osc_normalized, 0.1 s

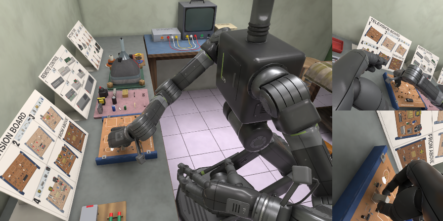R 508 18 47, -5 -57 -82, 100 -3 -5, 5, tips 15 31 125, 16 58 126, 6 43 68, -10 42 60, -21 40 54. L 277 352 281, 9 -96 -27, -99 -8 -7, 96, tips 15 12 123, 21 -106 124, 4 -106 125, -13 -107 122, -28 -104 102. Base. Camera 414 658 685, -11 -79 -60, -99 15 -1

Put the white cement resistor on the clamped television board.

[-0.002, -0.001, 0.009, 0.000, 0.000, 0.000, 0.75, 0.000, -0.006, -0.003, 0.000, 0.015, -0.003, 0.000, 0.000, 0.000, 0.001, -0.001, 0.011, -0.002, 0.000, 0.010, 0.000, 0.000, 0.000, 0.000, 0.000, 0.000, -1.00, 0.000, 0.000, 0.000, 0.000, 0.000, 0.000, 0.000, 0.000, 0.000, 0.000, 0.000, 0.000, 0.000, 0.000, 0.000, 0.000, 0.000, 0.000]
